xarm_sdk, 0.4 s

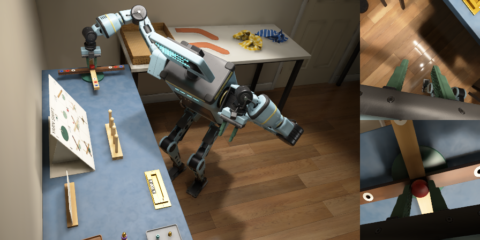R 315 -637 81, 0 0 -100, -82 57 0, 31. L 384 349 193, 34 0 -94, 0 -100 0, 44. Base. Camera 1388 703 1147, -65 -39 -65, -60 79 12
right.set_servo_cartesian([314.7, -637.1, 81.0, -179.9, 0.2, -125.1])
right.set_gripper_position(239)
left.set_servo_cartesian([384.5, 348.9, 192.7, -179.7, -20.1, -0.3])
left.set_gripper_position(340)
base.move(0.0, 0.0, 0.0)

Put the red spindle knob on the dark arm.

right.set_servo_cartesian([313.5, -636.5, 78.1, -180.5, -0.2, -164.2])
right.set_gripper_position(162)
left.set_servo_cartesian([384.7, 348.7, 192.5, -179.7, -20.1, -0.3])
base.move(0.2, 0.1, 0.0)
